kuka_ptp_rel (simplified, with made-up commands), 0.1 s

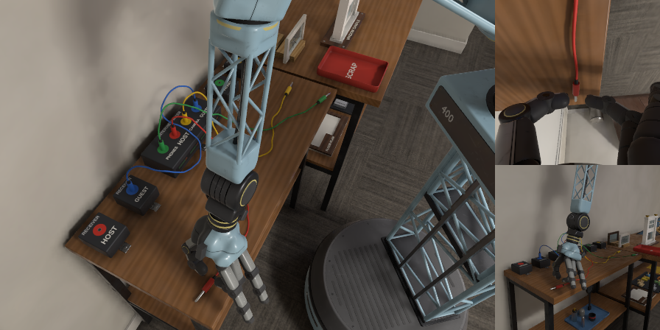R joints 15 58 13 117 -53 -9 -87, 665 45 38, 25 28 -93, -67 74 4, 25, tips 0 -25 158, 30 124 157, 0 23 160, -30 125 157. Torso joints 688. Base. Camera 641 334 856, -12 -58 -81, -98 21 0

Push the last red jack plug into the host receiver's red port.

PTP_REL {A1 -0.51, A2 0.62, A3 -0.69, A4 -0.27, A5 0.28, A6 -0.69, A7 -0.20}
GRIP(15.8)
